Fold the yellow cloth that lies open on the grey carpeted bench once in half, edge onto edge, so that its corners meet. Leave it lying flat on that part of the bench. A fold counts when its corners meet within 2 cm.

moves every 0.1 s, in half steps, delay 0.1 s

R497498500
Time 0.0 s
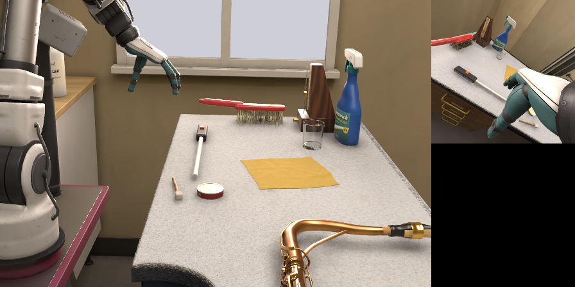C519 R460582606500600500600500498096t515488623i521606624m504606625r487607622e414493518

hold
Ri501500500r500489501
Ri502500500m501500500r500458494
Rm502500500r502437467
Rm502500500r503452448
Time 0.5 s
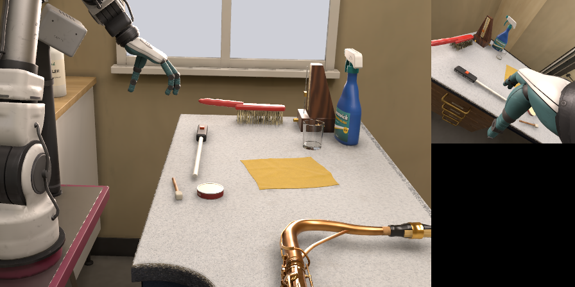C519 R460582606500600500600500498096t515488623i523605624m505606625r488560612e414493518

Ri501500500
Rr501497481
Rr500499493
Rt500501500i500499500m500499500r500500495
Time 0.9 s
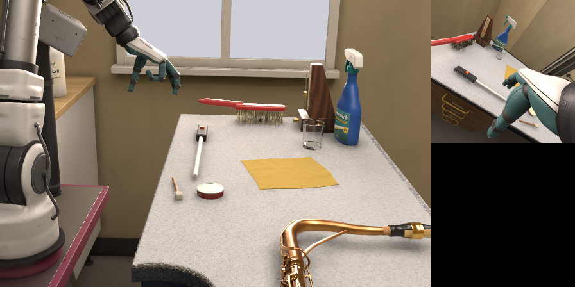C519 R460582606500600500600500498096t515488623i524605624m506606625r490539569e414493518

R510500496t500512501i500485501m500488500r500501497
R527504491500498500500i500485501
R546508488500494500500t500514501i500488500m500488500
R557512486500494500500t500512500i500489500m500488500
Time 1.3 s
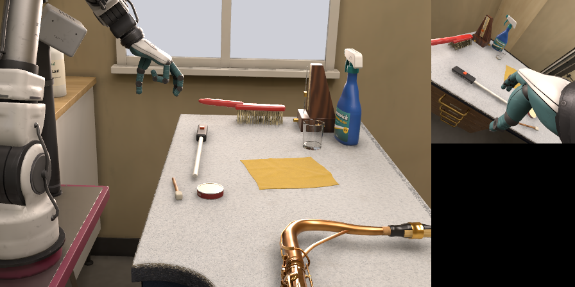C519 R468584604500600500600500501072t515503625i524589625m506592625r490540566e416493517

R566514483501494499500t500513500i500488500m500488500
R572516484501492499500t500513500i500488500m500488500
R575518481500492500500t500511500i500488500m500488500
R573520482500492500500t500510500i500489500m500488500
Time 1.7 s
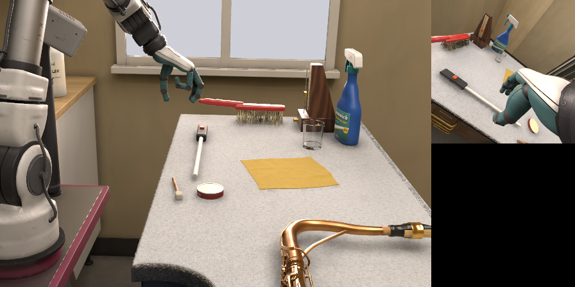C519 R482588601500600500600500506044t515517625i524574626m506578625r490540566e421493518

R572520481501492499500t500509500i500495500m500490500
R575520481501492499500t500503500i500497500m500495500
R573522482500492500500t500503500m500497500
R570524482500492500500t500503499i500497499m500498499
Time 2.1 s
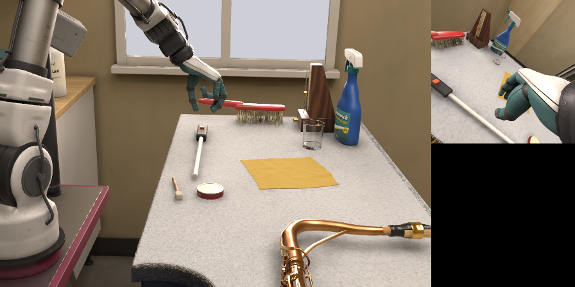C519 R499593597499600500599501512029t515524625i524568626m506568625r490540566e427495520

R569526484500494497500t501512497i499493498m500494498r500500497
R569528484500494497500t500504499i500498499m500498499r500500499
R569532484500492500500t500507498i500497499m500496499r500500498
R566536483500492500500t499495501i501504501m500503501r500500502
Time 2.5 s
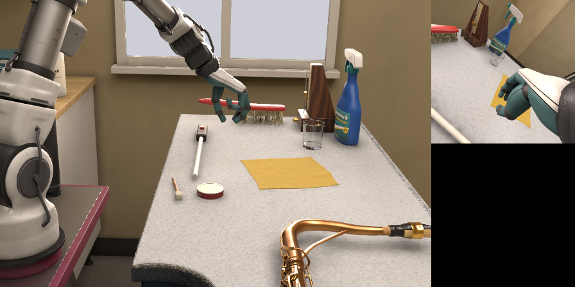C519 R514600593500600500598500518017t515532623i523564624m506564624r490540565e435498523

R559540485
R547542487501498499500t500494502
R531538493t500498501
R516532497
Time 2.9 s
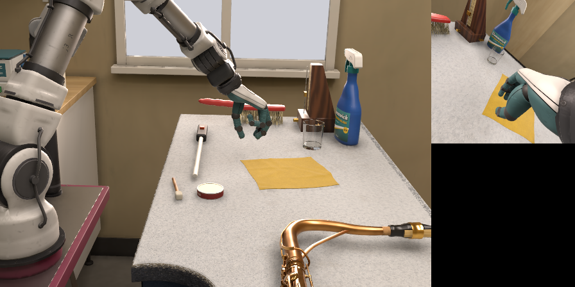C519 R525610591500600500598500520026t515526624i524567625m506567625r490540566e443503528

R506520497
R500510497
R499502499
hold
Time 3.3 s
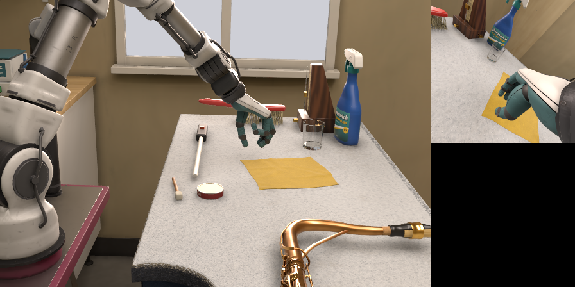C519 R526613590500600500598500520026t515526624i524567625m506567625r490540566e443504530

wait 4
R497494500
hold
R497496500
hold
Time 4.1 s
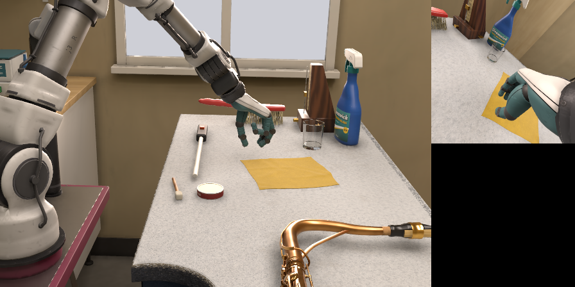C519 R526613591500600500598500520026t515526624i524567625m506567625r490540566e443504529

hold
R497502500
R499518501
R500532503
R500538503500502500500
R500540503
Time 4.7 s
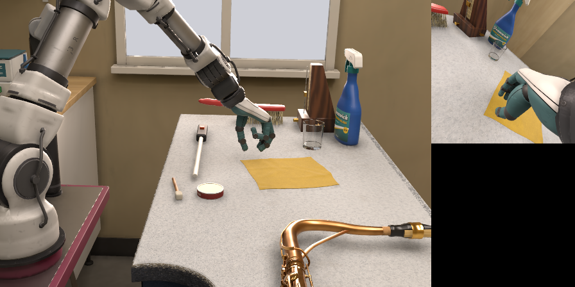C519 R526618591500600500598500520026t515526624i524567625m506567625r490540566e444507534

R500530500
R497522500
R499510499500500500500
R499508499
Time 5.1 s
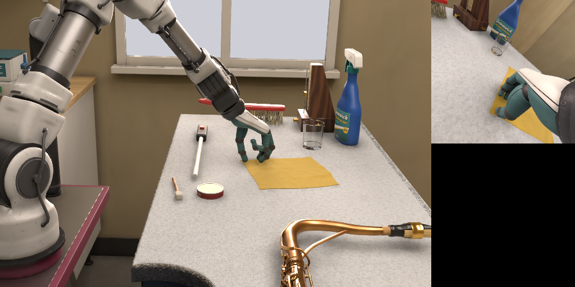C519 R527624591500600500598500519026t515526624i524567625m506567625r490540566e444509537

hold
R497504500i500501501
hold
Rt501500500
R497502497
hold
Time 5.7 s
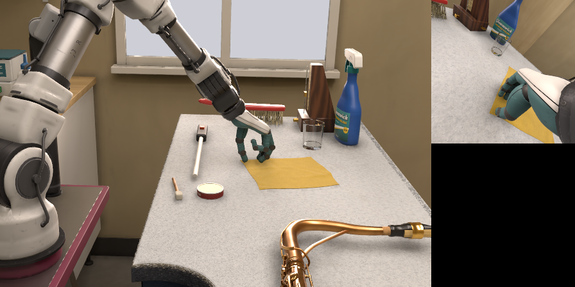C519 R527624591500600500598500519026t515526624i524566625m506567625r490540566e444509537

hold
R497504500t501501500
Ri499502500
hold
Ri500502501
Ri500502501
Rt501505500i500497500m500496500
R500504497i500495500
R501504499t500505500m500496500
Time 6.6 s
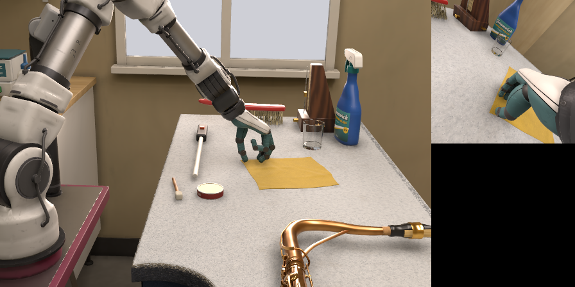C519 R527624592500600500598500519023t515528624i523566625m506565625r490540566e444509537

R503504500t500505500i500494500m500496500
R503504500t500504500i500494500m500496500
R501504499t500505500i500494500m500496500
R501504499t500505499i500493499m500496500
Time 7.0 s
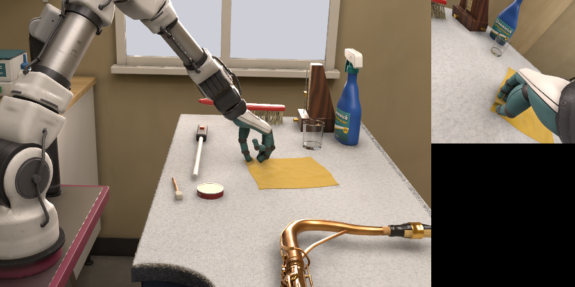C519 R528624592500600500598500519013t515532625i524560626m506560625r490540566e445510537

R500504500t500505499i500497499m500496500
R500504500t500505500i500499499m500495500
R500504500m500495500
R501504501t500504500m500495500
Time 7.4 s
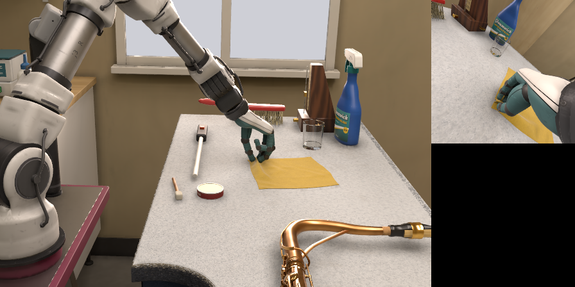C519 R529624592500600500598500519003t515537625i524557625m506554625r490540566e446510537

R503504500t500501500m500495500
R503504500m500495500
R504504499t501504499m500499499
Rt501511497i499498499m500498498r500500499
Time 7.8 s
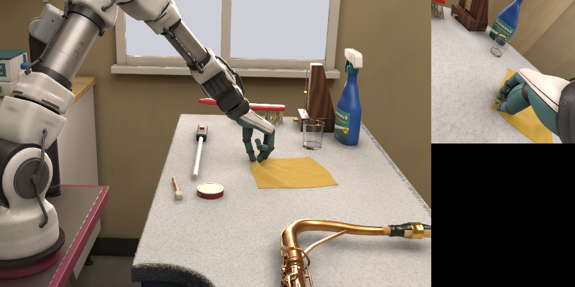C519 R530624592500600500598500519003t514535625i524557625m506550626r490540566e447510537

Rt502517495i499495499m500496497r500500497
R501504499t502519494i499494498m500494497
Rt502517494m499494497r500500497
Rr500500497
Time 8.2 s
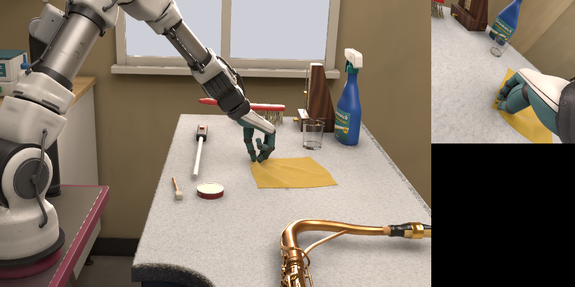C519 R530624592499600500598501519000t515539625i523553624m507550625r490540564e448510537

Rr500500497
Rr500500497
Rr500500497
R499496499
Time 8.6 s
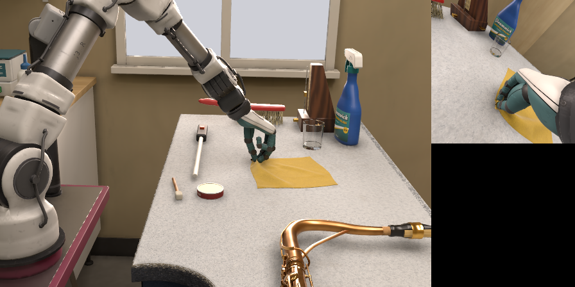C519 R530624592500600500598500519000t515540624i523553624m506550625r490540560e448510537

R500486500r500501498
R504472502r500501498
R510460502
R520450504r500501499
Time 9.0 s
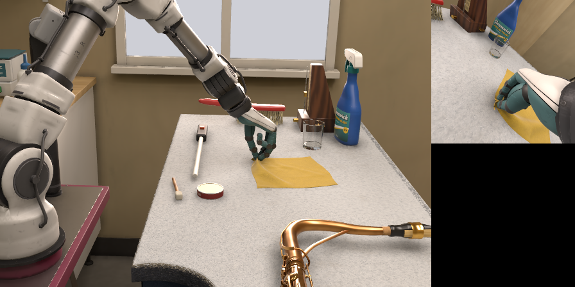C519 R532619592500600500598500519000t515541624i523553624m506551625r490541557e448509534

R532444506
R545450508r500502499
R552462512
R545478511
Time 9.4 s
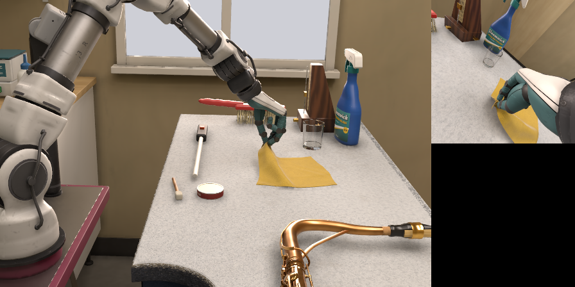C519 R540610594500600500598500519000t515541624i523553624m506551625r490543556e454509530

R529490506
R514496504
hold
R499496499
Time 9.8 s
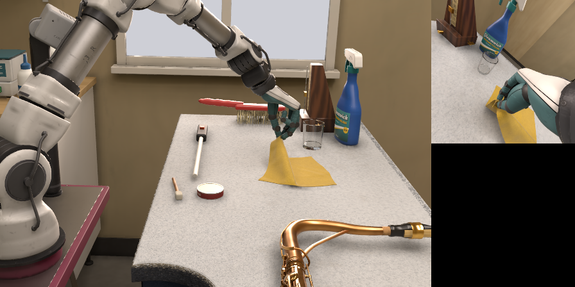C519 R545609596500600500598500519000t515541624i523553624m506551625r490544556e457511530

hold
hold
R500498500
R510502502
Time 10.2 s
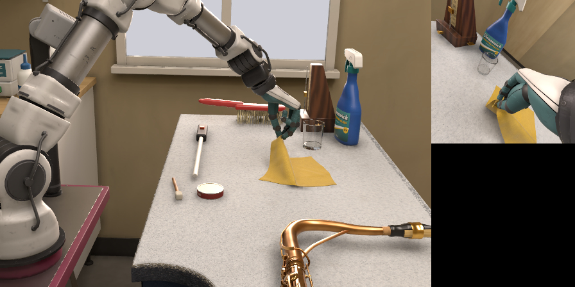C519 R546609595500600500598500519000t515541624i523553624m506551625r490544556e457511530

R522508504
R534520507
R538532509
R535542509
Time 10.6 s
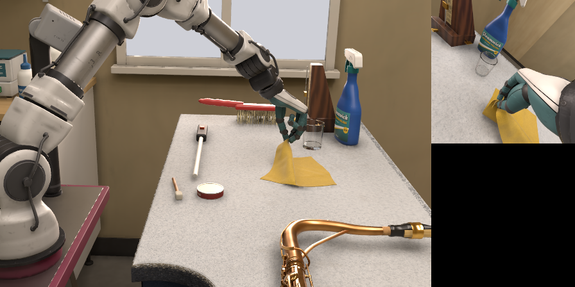C519 R553614597499600500598501519000t515541624i523553624m506551625r490544556e463516533

R528546507
R520538504
R513524502
R506510500t501507497i500501500m500499498r500499502
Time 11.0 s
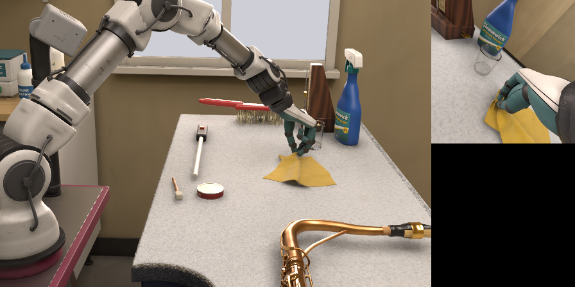C519 R558622598499600500598501519000t515541624i523553624m506551625r490544556e468523536

R503500500t500495499i500508501m501509500r500497506
Rt499486500i500513501m501515500r500498506
Rt499484501i500511501m500515501r500498507
Rt500490501r500499505
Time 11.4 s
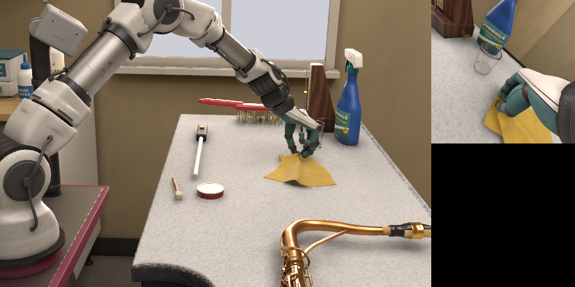C519 R558623598500600500598500519020t515530624i523565625m506564625r490541563e468523536

Rm500503500
R499494499t500499500
R496476496
R493456490
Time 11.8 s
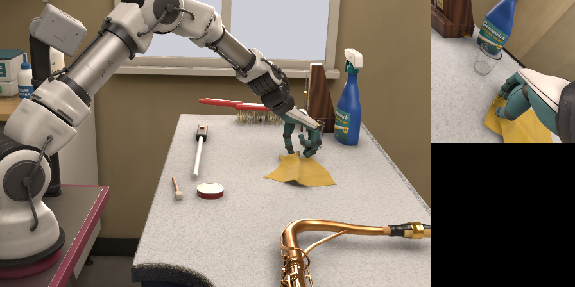C519 R558621598500600500598500519026t515526624i523567625m506567625r490540566e468522536

R486440472501502499500
R477440454500504500500
R466448436500504500500
R463466426500506500500
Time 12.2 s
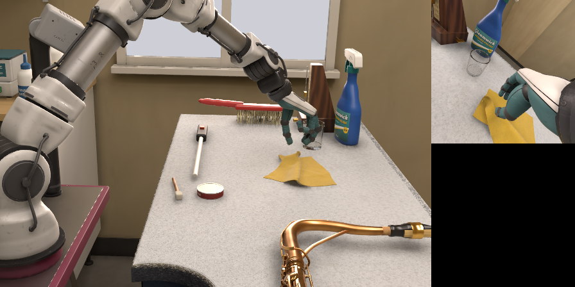C519 R554609589500600500599500517026t515526624i523567625m506567625r490540566e461512528

R462480419500506500500
R460490420500506500500
R463500423
R465506432497504500500
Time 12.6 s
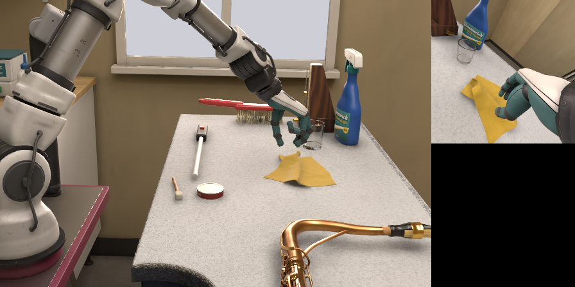C519 R545607571501600501599499513026t515526624i523567625m506567625r490540566e452503520

R474508448
R480508466
R487506480
R495500491e505498490
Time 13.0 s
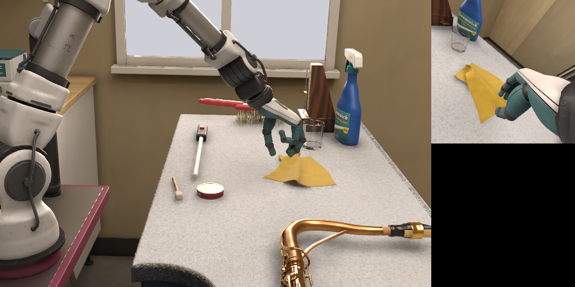C519 R541610563501600500599499512026t515526624i523567625m506567625r490540566e448500518

R497498497
hold
hold
hold
R497510503
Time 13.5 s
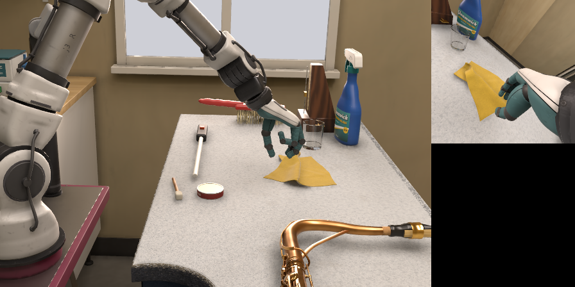C519 R541610562501600500599499512026t515526624i523567625m506567625r490540566e448500517

R492530510501504501500
R489544512501506501500
R490548509500506500500
R493544507500506500500
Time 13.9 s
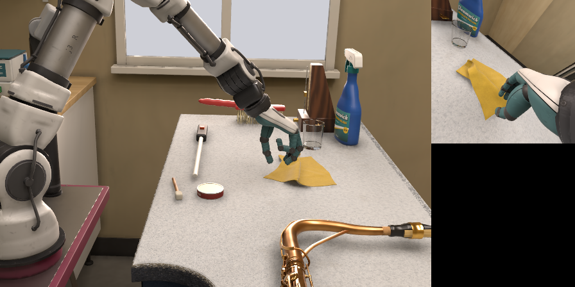C519 R540617564500600500600500509026t515526624i523567625m506567625r490540566e449504524

R496532504
R497518500
R497506500
R499502501
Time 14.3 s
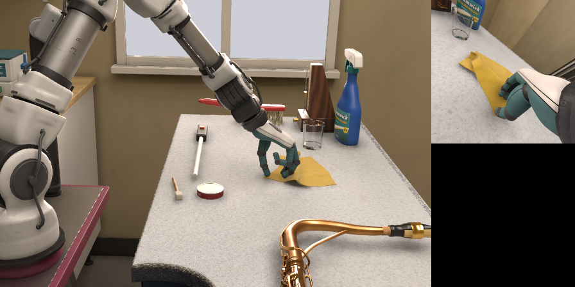C519 R539624565500600500600500507026t515526624i523567625m506567625r490540566e449507529

R499502501
R497504500
Ri501500500
hold
Ri501500501m500500501
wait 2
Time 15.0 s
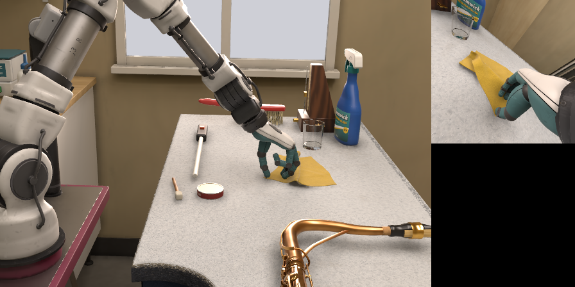C519 R539624565500600500600500507026t515526624i524566626m506567625r490540566e449507530

R497504500i500501500
R499504501t500505500i500494500m500495500
R500504500
R503504500i500494500m500495500
Rt500505500i500493499m500494500
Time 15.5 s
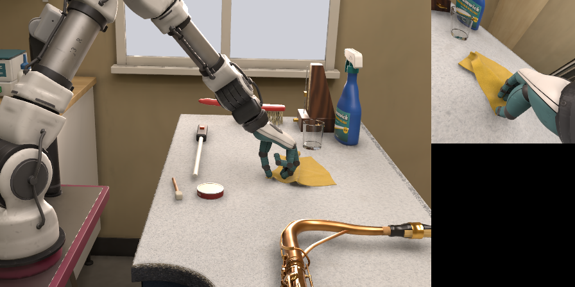C519 R540624565500600501600500507017t515530624i524562626m506562625r490540566e450507530

R500504500i500493499m500495500
R501504501t500505500i500494500m500494500
R504504499t500506500i500495500m500494500
R504506499t501502500i500495500m500494500
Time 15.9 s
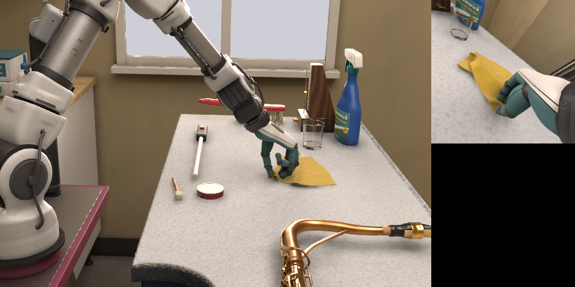C519 R541624565500600500600500507010t514530625i524554626m507555626r490540566e451507529

R504506499t501502499i500494500m500494500
R504506499i500494499m500494500
R504506499t501509498i499499499m500499499
R504506499t501515497i499498499m499498498r500500499
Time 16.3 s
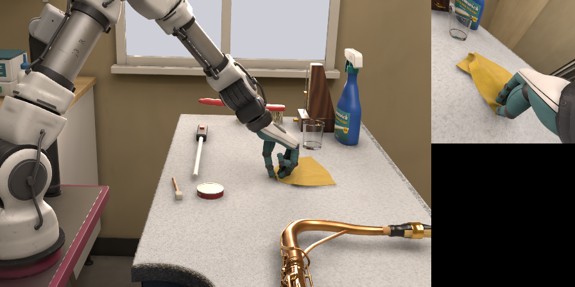C519 R542624565499600500600501507005t514528625i524548625m507549625r490540566e452507528

Rt502520495i498497498m499496497r500500497
R503504500t502519494i499495498m499495497
R503504500r500500497
Rt502516495r500500497
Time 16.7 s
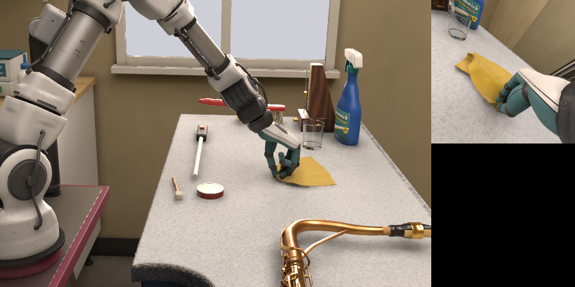C519 R543624565499600500600501507000t514534624i524548624m506549624r490540562e453508528

hold
Rr500500497
hold
Rr500501497
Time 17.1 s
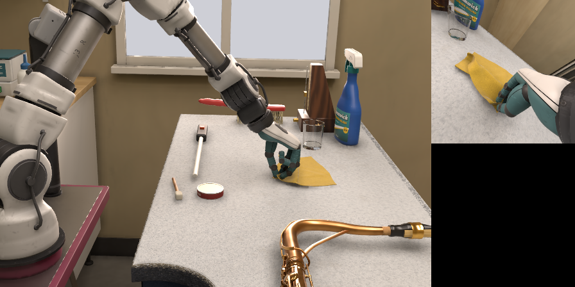C519 R543624565499600500600501507000t514534624i524548624m505549624r490540559e453508528

hold
R500500500
R500492500r500501499
R503482503499502499500
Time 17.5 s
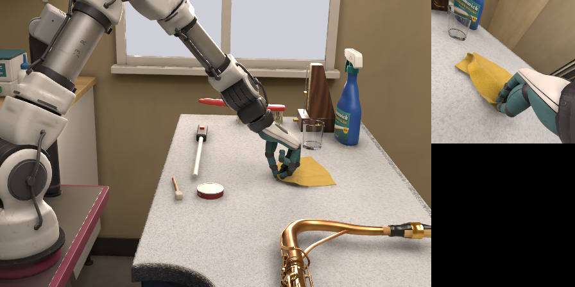C519 R543624565499600500600501507000t515535624i524548625m505549624r490541557e453507528

R505470509499506499500r499501499
R512462519501516499500r499502499
R521454529501526499500
R534458531500532500500
